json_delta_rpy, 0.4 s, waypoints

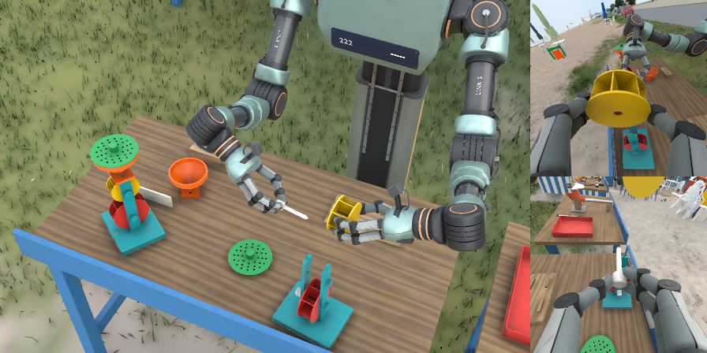R 585 -40 1082, 17 85 -51, 98 -9 17, 11, tips 0 -15 145, 12 14 147, -12 13 147. L 638 139 1177, 2 -92 -38, -96 8 -25, 51, tips 0 38 145, 12 -25 146, -12 -34 146. Base. Camera 1436 380 2153, -61 -32 -72, -46 89 -1

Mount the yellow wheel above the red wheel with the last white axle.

{"right": {"position": {"x": 4.9, "y": 0.5, "z": -104.1}, "grip": 0.00, "thumb": {"thumb_x": 0.0, "thumb_y": 12.6, "thumb_z": -5.0}, "index": {"index_x": 0.0, "index_y": -12.0, "index_z": -5.0}, "middle": {"middle_x": 0.0, "middle_y": -9.8, "middle_z": -3.8}}, "left": {"position": {"x": -0.7, "y": -8.3, "z": -102.4}, "rotation": {"roll": 0.1, "pitch": -0.2, "yaw": 0.0}, "grip": 0.29, "thumb": {"thumb_x": 0.0, "thumb_y": -12.8, "thumb_z": -1.6}, "index": {"index_x": 0.0, "index_y": 9.9, "index_z": -1.4}, "middle": {"middle_x": 0.0, "middle_y": 9.6, "middle_z": -1.7}}, "base": {"forward": 0.0, "left": -0.1, "turn_left": 0.0}}
